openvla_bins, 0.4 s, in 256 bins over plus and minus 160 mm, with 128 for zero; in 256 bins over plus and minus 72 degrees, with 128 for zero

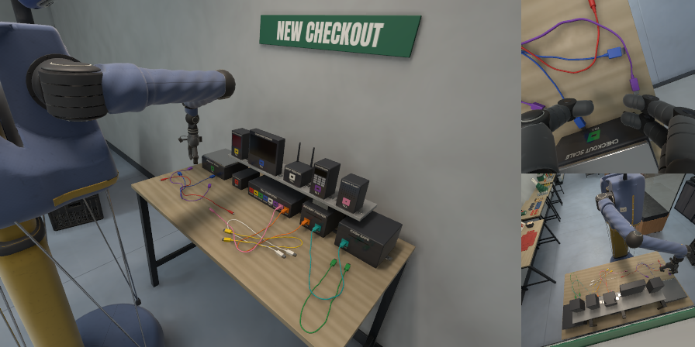R -402 -76 1665, -7 90 44, -34 -43 83, 42, tips 0 -33 159, 15 31 160, -15 31 160. Base. Camera 787, 6 -89 -45

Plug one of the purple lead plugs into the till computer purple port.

102 136 172 129 111 120 67 128 127 129 128 130 129 128 130 129 128 128 128
